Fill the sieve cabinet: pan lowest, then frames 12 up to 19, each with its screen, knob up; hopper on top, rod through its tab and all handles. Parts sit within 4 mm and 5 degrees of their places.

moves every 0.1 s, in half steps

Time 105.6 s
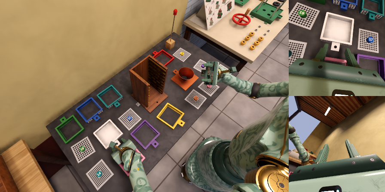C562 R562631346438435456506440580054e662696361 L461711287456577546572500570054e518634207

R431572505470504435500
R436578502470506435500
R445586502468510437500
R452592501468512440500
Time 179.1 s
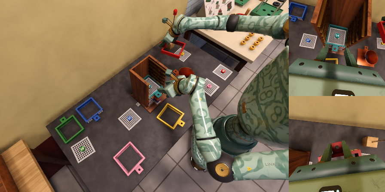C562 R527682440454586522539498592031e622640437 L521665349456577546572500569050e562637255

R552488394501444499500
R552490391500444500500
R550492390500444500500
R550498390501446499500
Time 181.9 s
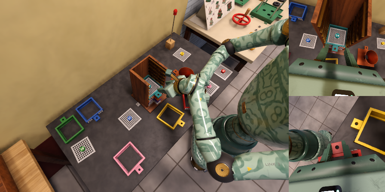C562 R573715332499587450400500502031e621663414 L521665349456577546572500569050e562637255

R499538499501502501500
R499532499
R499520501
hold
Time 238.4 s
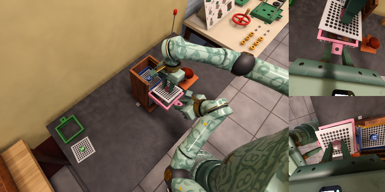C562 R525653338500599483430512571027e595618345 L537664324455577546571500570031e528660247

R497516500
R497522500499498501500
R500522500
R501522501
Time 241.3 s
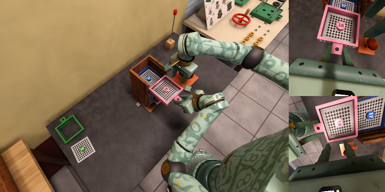C562 R541653354499600500430500571043e610620356 L538668332455576547572500569031e525655252

R566492562 L485498516
R552494547 L484498515
R536496532 L482498516
R516498515 L477496522501500501500
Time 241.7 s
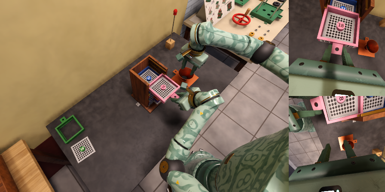C562 R552652364499600500430500571043e621619361 L535668335455576547572500569031e523652253

R504498504 L471498530
L458498542
L444498555e479456522
L439498563
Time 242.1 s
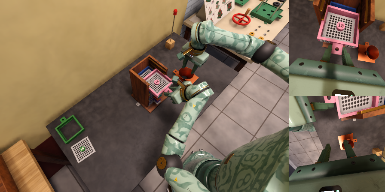C562 R553652365499600500430500571043e622619362 L526668345455576546572500569031e520646257

L439498560501500501510
L452498548
L468498533501502501509
L484498515
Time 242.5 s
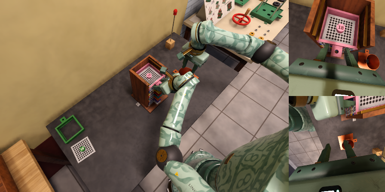C562 R553652365500600500430500571043e622619361 L516668355455577546572500569050e519639262

hold
L499492496
L510480485500500500504
L529464470501500499500
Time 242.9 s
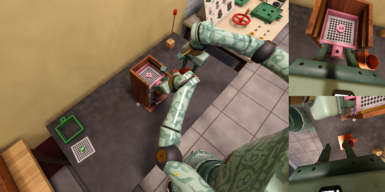C562 R552652366500600500430500571043e622619361 L516666354455576546572500569054e519639261

L543450455e495510489
L544444448503498503500e496512490
L538444450
L529456467
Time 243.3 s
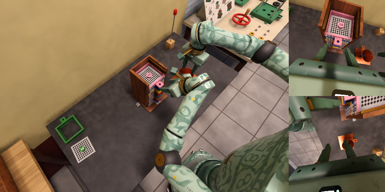C562 R553652365500600500430500571043e622619362 L525655344454575548572500570054e519642259

L525468485496500498500
L516484496
L506494497499500499500
hold
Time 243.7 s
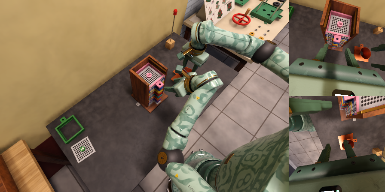C562 R553652365500600500430500571043e622619362 L528650343455576547572500569054e521642261

hold
B500501499
B501505493
L500498500 B503514482
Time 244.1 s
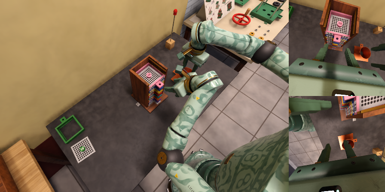C562 R553652365499600500431500572043e622619361 L528650343455576547572500569054e520642261

B506525468
B509534455
L497500497 B512542444
B514549436
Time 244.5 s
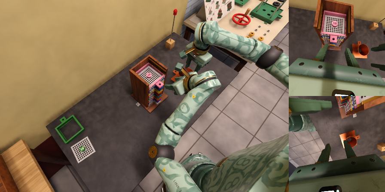C562 R557652365499600500440500580043e625619352 L530650346462576552580500559054e512642266

B515554429
B516556425
B517557424
B517557425
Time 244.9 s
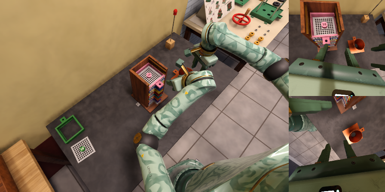C562 R564651363499600500459500591043e628619336 L533650351474576559591500541054e498642276

B515554429
B513549435
B512542444
B509534455
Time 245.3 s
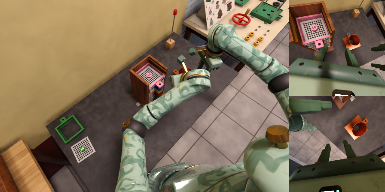C562 R570651361499600500477500597043e627619322 L537650354486576563598500522054e488642288

B506525467
B504516480
hold
hold
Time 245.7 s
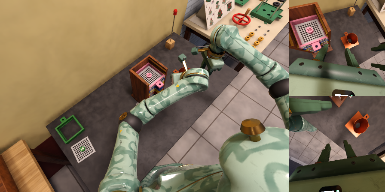C562 R571651360499600500484500599043e626619317 L538650356490576564599500515054e485642293

hold
hold
hold
hold
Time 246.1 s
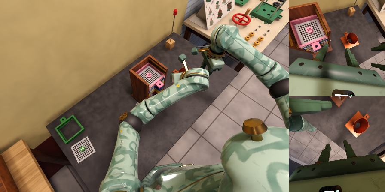C562 R571652360499600500484500599043e626619317 L538650356490576564599500515054e485642293

hold
R514498500 L483508488499498499500
R527498502500500500540 L461520473499494499500
R541500506500500500540 L439534458496490498500
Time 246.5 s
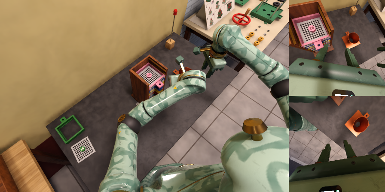C562 R573652360499600500484500599043e628619317 L536652354490577563599499516054e482645291

R549500506500500500540 L424544448494486497500
R547500506500500500532 L414548443494484497500e437552450
R531498504 L408546446496484498500
R516498502 L404546450494486497500
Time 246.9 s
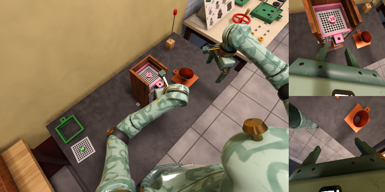C562 R583652362499600500484500599110e633619314 L517662342485579560596498527054e470656281

L401546456494486497500
L401544459494488497500
L398542461494488497500e409504438
L396540465496488496500e407492436
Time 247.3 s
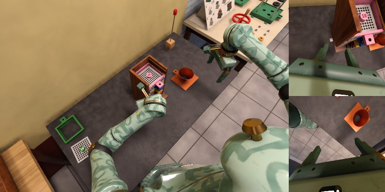C562 R584652362499600500484500599110e634619314 L496672333482581555593496535054e451660267

L396536468497488497500e412486432
L396536471497488497500e419478428
L395536475497488497500
L393534480497490497500
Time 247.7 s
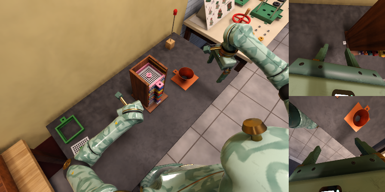C562 R584652362499600500484500599110e634619314 L477679328480583552590494543054e433655252

L392532481497490497500
L393532482497490497500
L394532484497490497500
L391532487496490498500
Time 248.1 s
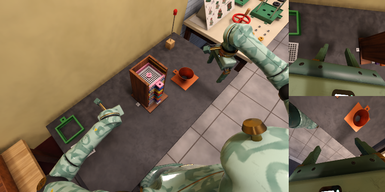C562 R584652362499600500484500599110e634619314 L451687324479585549586493550054e421646238

L391532489497490500500
L393532491497492500500
L391530492497492500500
L390530494497490500500
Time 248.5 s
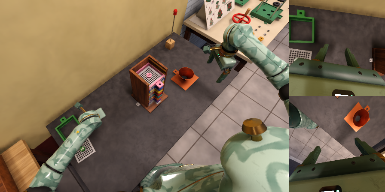C562 R584652362499600500484500599110e634619314 L428694322476586545582494556054e415637230

L391530495499490501500
L391532495499490501500
L391532495497490503500
L394534498497490503500
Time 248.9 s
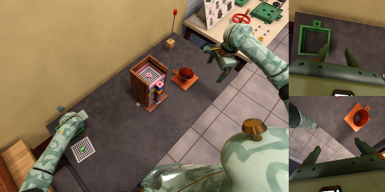C562 R584652362499600500484500599110e634619314 L407700321473587542579495562054e414635228

L394534501497488503500
L394534501497488506500
L400532501497490506500
L421526500497492506500
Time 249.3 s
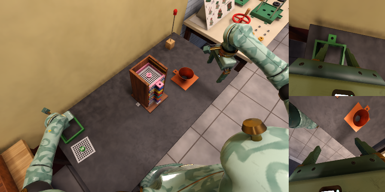C562 R584652362499600500484500599110e634619314 L381708321467587537573498568054e416639234

L446518501498494504500
L475510499
L494502500
hold
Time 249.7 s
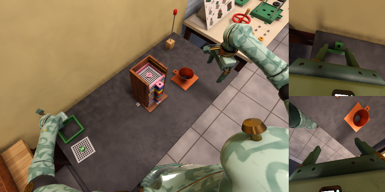C562 R584652362499600500484500599110e634619314 L374711321465587536571500570054e417640237

hold
hold
hold
L501500501
hold
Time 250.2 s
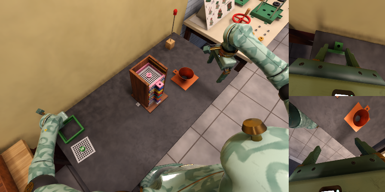C562 R584652362499600500484500599110e634619314 L374711322465587536571500570054e418641237

hold
L500498500
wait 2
L500510508
L498522516
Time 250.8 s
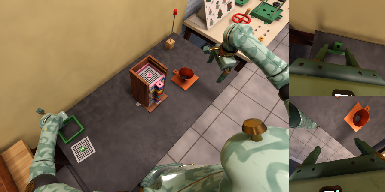C562 R584652362499600500484500599110e634619314 L374712323465587536571500570054e418641239

L496534523
L495538521
L498534513
L500524503
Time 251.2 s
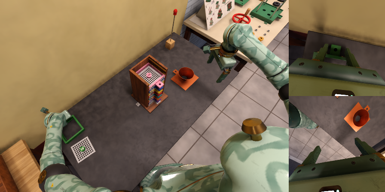C562 R584652362499600500484500599110e634619314 L373718327465587536571499570054e423646246

L501512499499500501500
L501502499499500501462
L500498500
hold
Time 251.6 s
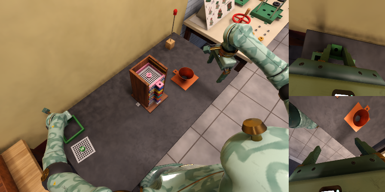C562 R584652362499600500484500599110e634619314 L373721327465587535571500570037e424646248

hold
L500496500
L500478500
L501458499500502500500
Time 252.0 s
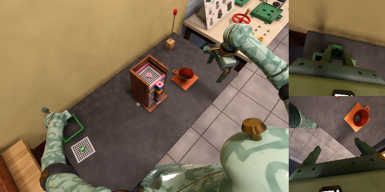C562 R584652362499600500484500599110e634619314 L373718327465587535571500570031e423646247

L517448495500520500500
L534452493499540499500
L551470490499558499500
L560488488499566499500
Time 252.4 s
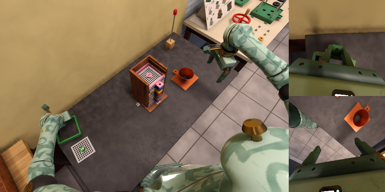C562 R584652362499600500484500599110e634619314 L381710325477587544590501544031e417640237

L564498487497570500500
L566498485497570500500
L566498482497570497500
L567498481497570497500
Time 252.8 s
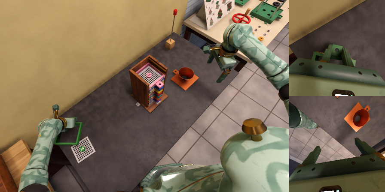C562 R584652362499600500484500599110e634619314 L395710322502588548600501494031e415637231

L569498480497572497500
L570498478497572497500
L569498477499570496500
L570498475499570496500
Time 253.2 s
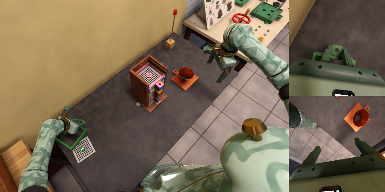C562 R584652362499600500484500599110e634619314 L410709317526588540584500446031e415637230

L572498474499570499500
L570496473499570499500
L569498471499572496500
L567500470499572496500
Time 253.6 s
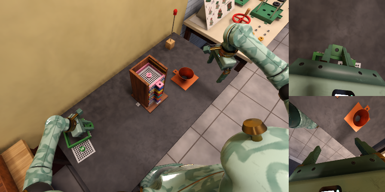C562 R584652362499600500484500599110e634619314 L422709312542588524551499414031e416639232

L565502470500570497500
L563502468500568497500
L562502467499570499500
L561504465499570499500
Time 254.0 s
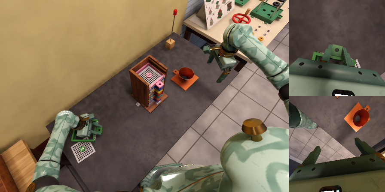C562 R584652362499600500484500599110e634619314 L437710305549587496495499400031e418642236

L559506467500570497500
L558508465500568497500
L554510464500568500500
L548510466500564500500
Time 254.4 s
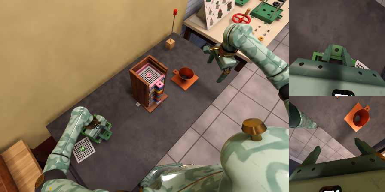C562 R584652362499600500484500599110e634619314 L449712297542587473447499416031e421645241

L538508476501550499500
L526506484501536499500
L513504491500518500500
L504500496
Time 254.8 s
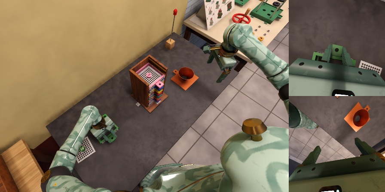C562 R584652362499600500484500599110e634619314 L454713294535587465429500430031e424647244

hold
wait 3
L499500499
hold
L499498499
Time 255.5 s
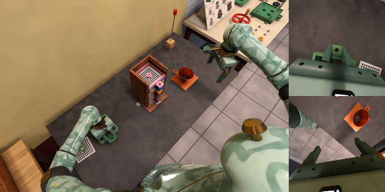C562 R584652362499600500484500599110e634619314 L454713294535587465429500429031e424647244

hold
hold
hold
L499516499501500499500
L499532499
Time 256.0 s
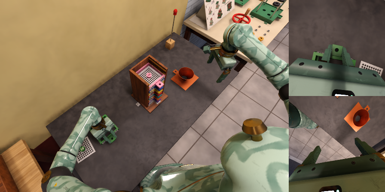C562 R584652362499600500484500599110e634619314 L453714294536587465429500429031e424648244

L499534499501498499500
L500526500
L500514500
L500504500503500500519
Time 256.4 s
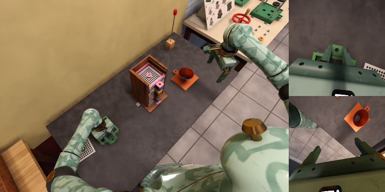C562 R584652362499600500484500599110e634619314 L453720294537586466430501428031e426651244

hold
L500500497500500500500
hold
L500496500
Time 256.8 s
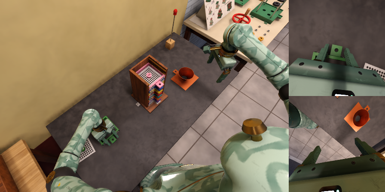C562 R584652362499600500484500599110e634619314 L453721294537586466430502428050e426651243

L501478501
L497458500501498501500
L473452492505484509500
L448458483511468515497
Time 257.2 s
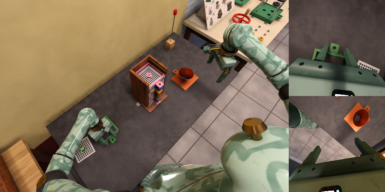C562 R584652362499600500484500599110e634619314 L451714293536588469434501425050e422646241

L424478475515456522500
L409498470516446529500
L402506468514442533500
L402504468512442533500
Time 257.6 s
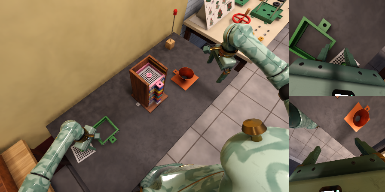C562 R584652362499600500484500599110e634619314 L430712287522597493471500404047e413633225

L403500467506444533500
L408498469503446533500
L427496475502456526500
L451494483501470518500
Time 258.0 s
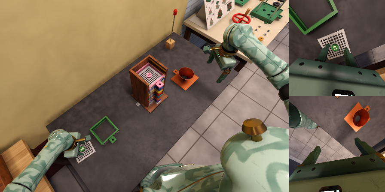C562 R584652362499600500484500599110e634619314 L413712281503600500507500400047e409620219

L475496491500486511500
L492498497
L499500499500500500500
hold
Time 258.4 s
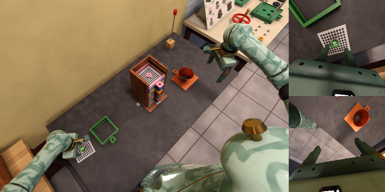C562 R584652362499600500484500599110e634619314 L411711280500600500511500401047e409618219

hold
L501512504
L501526507
L500536508
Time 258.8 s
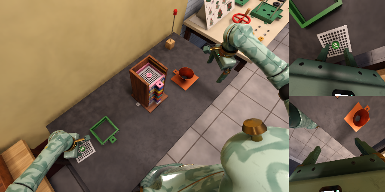C562 R584652362499600500484500599110e634619314 L411715281500600500511500401047e409622219

L500540508500502500500
L501534504
L501524501
hold
